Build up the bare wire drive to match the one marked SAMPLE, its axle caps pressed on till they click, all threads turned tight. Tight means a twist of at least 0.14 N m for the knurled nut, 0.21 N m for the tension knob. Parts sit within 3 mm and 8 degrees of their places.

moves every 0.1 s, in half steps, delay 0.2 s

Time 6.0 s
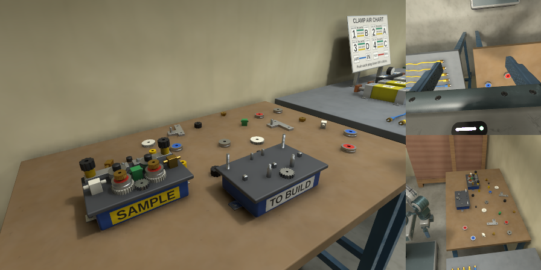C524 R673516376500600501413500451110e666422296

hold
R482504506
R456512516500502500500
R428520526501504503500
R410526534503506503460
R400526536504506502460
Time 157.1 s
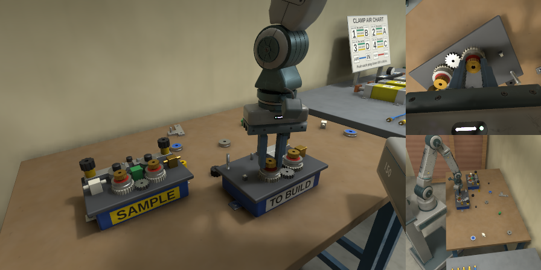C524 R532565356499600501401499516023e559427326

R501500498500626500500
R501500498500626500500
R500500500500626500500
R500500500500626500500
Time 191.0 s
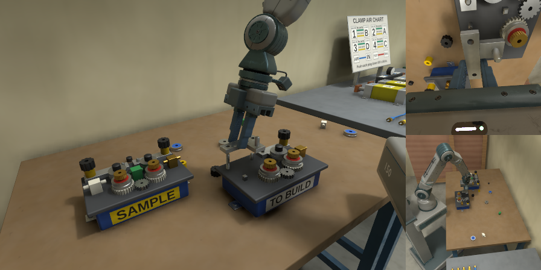C524 R517560369474596486550501413023e580432365

R500534500
R500538500
R500536500
R502528501
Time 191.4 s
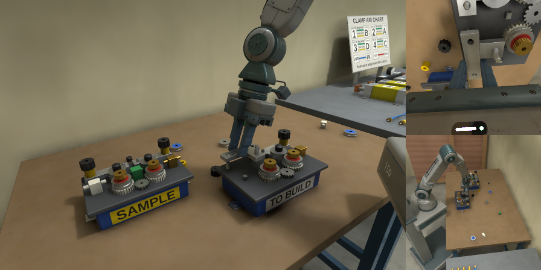C524 R516567368474596485550500414023e576436369

R500516500
R500506500
hold
hold
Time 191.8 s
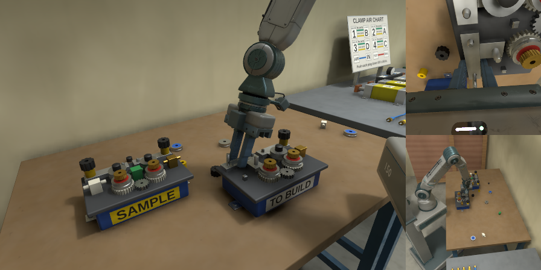C524 R517571368474596485550500414023e574438371

R500502500500500500510
R500502500500500500505
hold
hold
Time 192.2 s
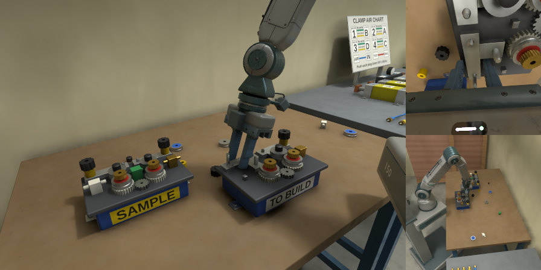C524 R517572368474596485550500414030e574439372

hold
hold
R500470500
R499446508501502498500
R499456543504506495500
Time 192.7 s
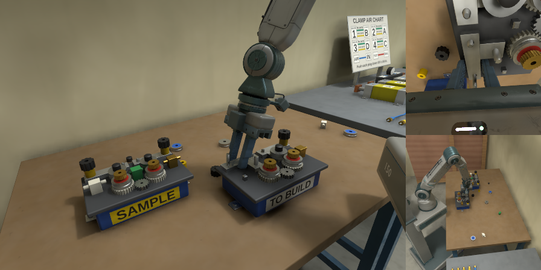C524 R517571368474596485550500414028e575437371

R495490578507510490500
R493518604506514485500
R493530610507516483525e454532517
R495534609509516484500e452538521
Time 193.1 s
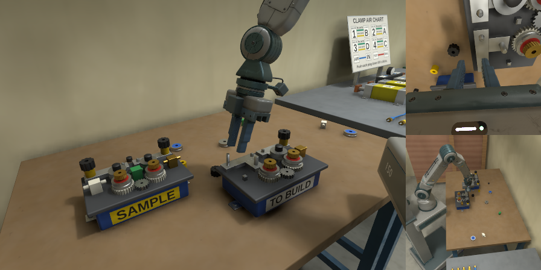C524 R516565379478597489546500411028e575436369

R493534608508514486500e452544525
R493536608506514485500e455548529
R494536606507514483500e454554531
R493536604507514483500e456558531
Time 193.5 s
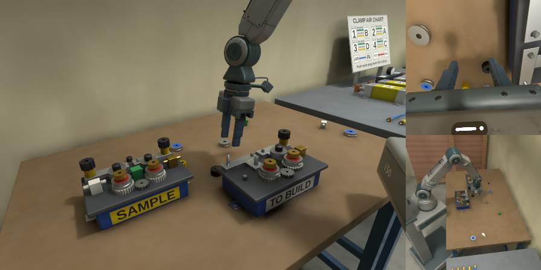C524 R515572401488599495536500407053e565445374

R494536595506514485500
R496534566
R497530533504504495500
R500518511503502499500
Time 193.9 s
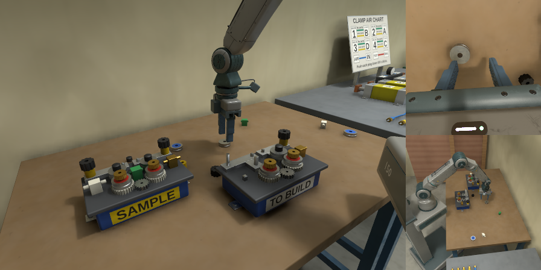C524 R514579421499600499527499404053e558457381

hold
hold
hold
hold
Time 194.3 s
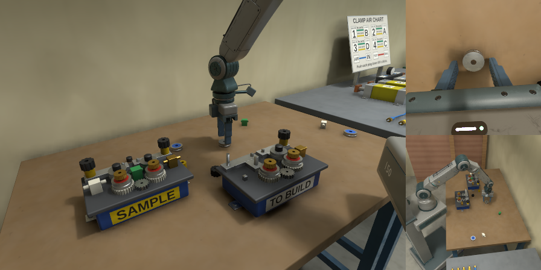C524 R514582424500600500526500403053e557459382

hold
R500514500
R500526500
R500526500
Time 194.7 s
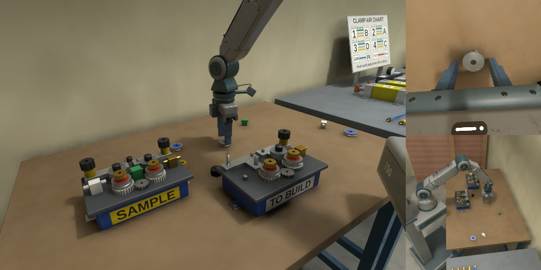C524 R514583424500600500526500403053e557459382

R500514500
hold
hold
R500500500500500500460
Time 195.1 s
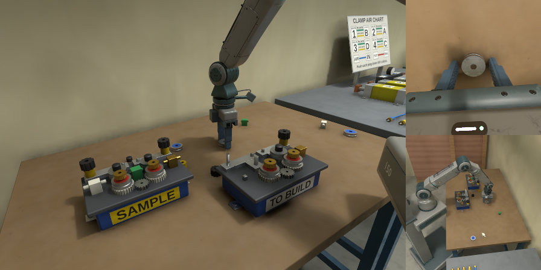C524 R514587424500600500526500403053e556462383

R500500500500500500460
R500500500500500500460
R500500500500500500490
R500500500500500500490
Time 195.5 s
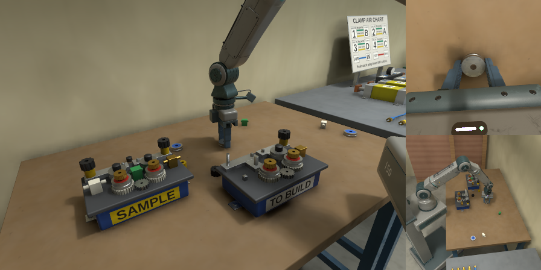C524 R514587424500600500526500403039e556462383

R500500500500500500490
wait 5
R502476490500506500500
R506452476500514500500
R513438445500536500500
R522442412500556500500
R525446394500566500500
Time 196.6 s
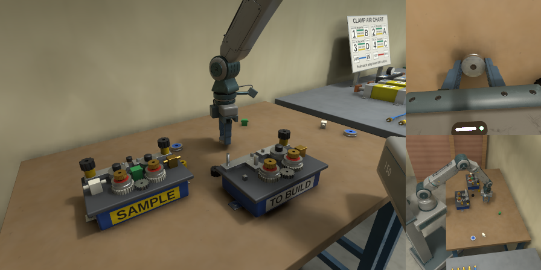C524 R516579419500600500515501401039e557454378

R527448390501570498500
R527450390499572497500
R526450387498572499500
R528450388498570499500
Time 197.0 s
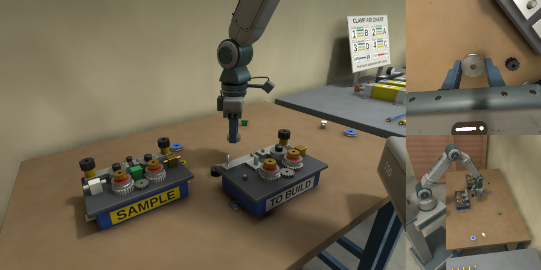C524 R520569397500600501467501406039e557439359

R527454390498570499500
R525466394498568499500
R522480403500562500500
R515500433500544500500
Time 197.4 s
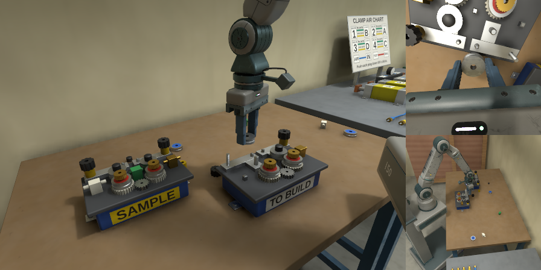C524 R525560374500600501426500433039e562428341

R508514466498522499500
R504516491498508499500
hold
hold
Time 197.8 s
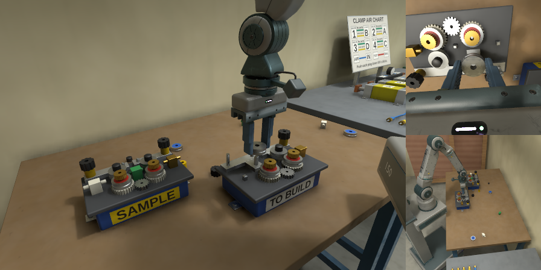C524 R527561365500600500413500450039e562427335

R498498499
R497500501
R498508499
R498518499
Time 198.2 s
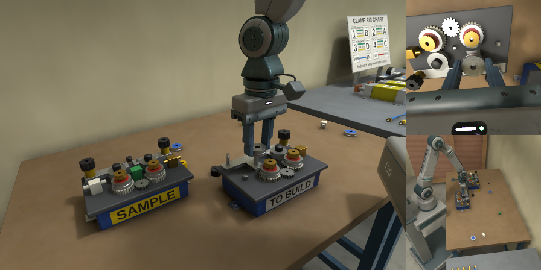C524 R527561365500600500413500450039e562427335

R500524500
R500526500
R502526501
R500526500
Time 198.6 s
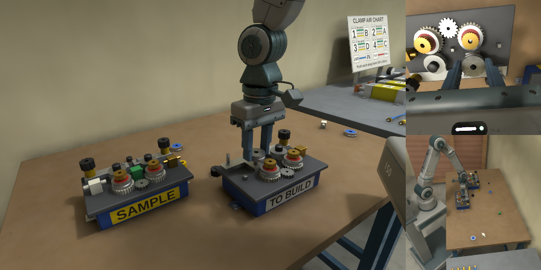C524 R527566365500600500413500450039e558429337

R500516500
hold
hold
R500502500500500500510
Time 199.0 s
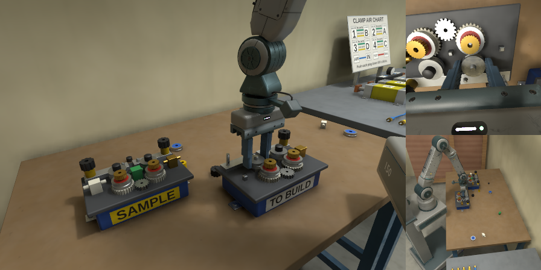C524 R527569365500600500413500450039e556431339

R500502500500500500505
hold
hold
hold
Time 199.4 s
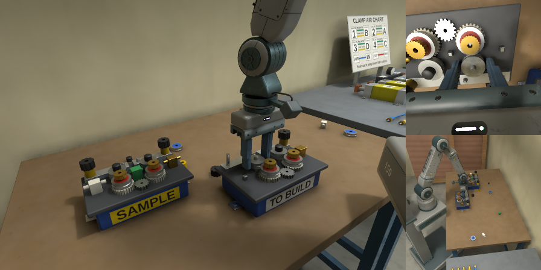C524 R527570365500600500413500450044e556431339

hold
R500468500
R495440502500504500500
R469434517500530500500
R440456533500558500500
R415490547501580498500
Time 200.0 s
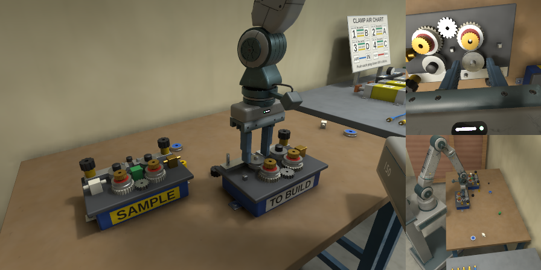C524 R526562365499600500412500452044e561427335

R409520551501588498490
R405540551500592500500
R404550553502594501500
R404552553502594501500
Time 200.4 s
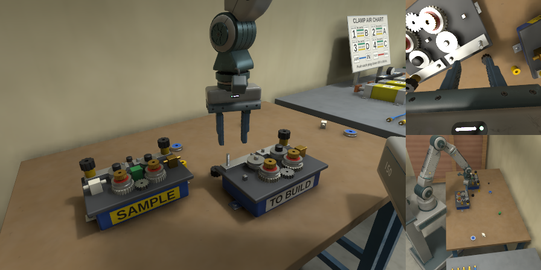C524 R510561375501600501400501506034e547436334

R407552552501592503500
R410552549501588503500
R420552545501578503500
R446548529502552501500
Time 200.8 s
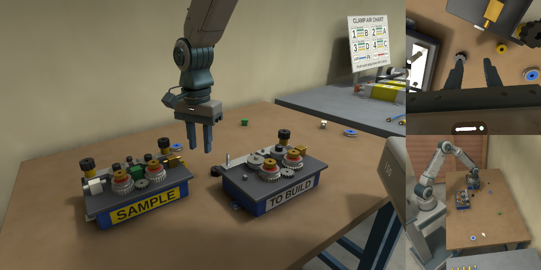C524 R491571386500600501425500566034e529454335

R476540516502526501500
R496522505
R499508502
hold
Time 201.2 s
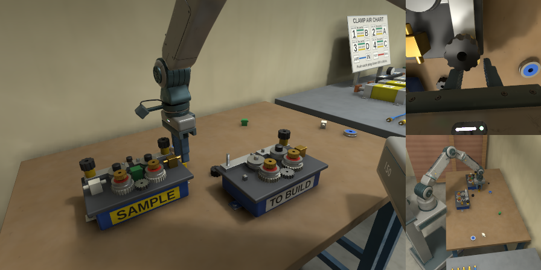C524 R481580391501600501450499586034e523465337

hold
R500518500499500502500
R501534498
R502534501
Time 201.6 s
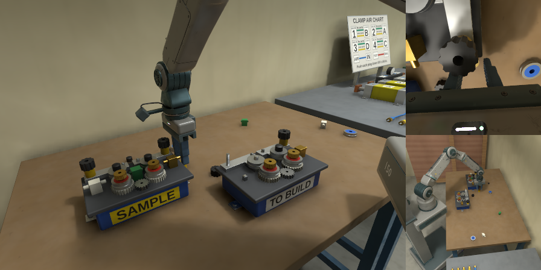C524 R481581391500600501450499586034e522465337

R500518500
hold
hold
R500500500500500500465
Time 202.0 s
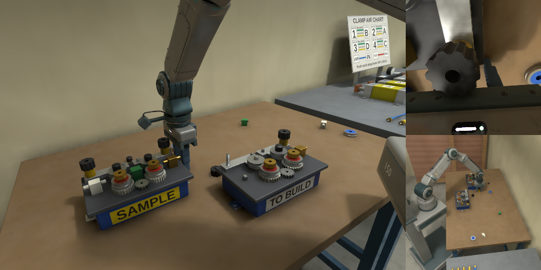C524 R482586391500600501450499586034e521468338

hold
hold
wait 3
R503474499500498500500
R507448494500492500500
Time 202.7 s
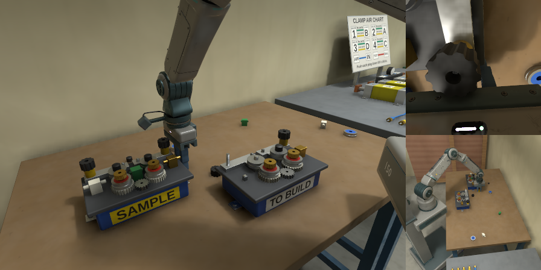C524 R481586391500600501450499586021e521468338

R527426477500472500500
R552422459498452499500
R566424446498436499500
R572428442501428498500
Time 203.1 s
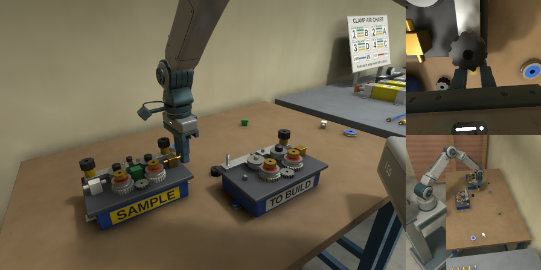C524 R485576388499600501439499579021e528456335

R575432436501424498500
R577436437499424497500
R576454439498426499500
R569476444498432499500
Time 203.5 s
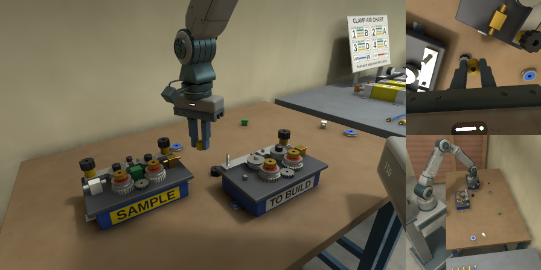C524 R499561375499600501408499540021e544437330

R547500461501454498500
R523516481501476498500
R507516494
hold
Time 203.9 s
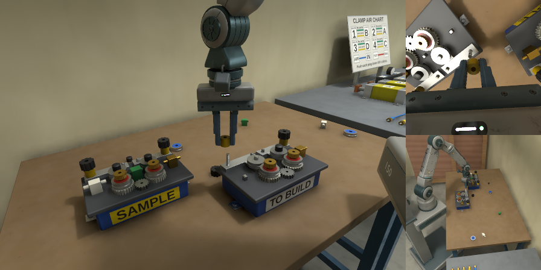C524 R511557366499600501400499501021e553431329

hold
hold
R498512499
R499522497
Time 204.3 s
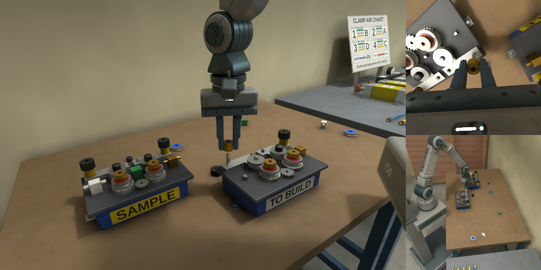C524 R511559365500600501400500499021e553431329

R501532498
R500534500
R502536501
R500534500
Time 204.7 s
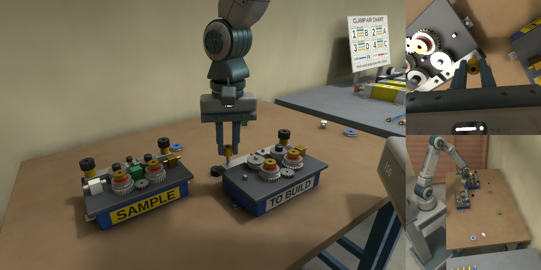C524 R511564365500600501400500499021e549434331

R500522500
hold
hold
hold
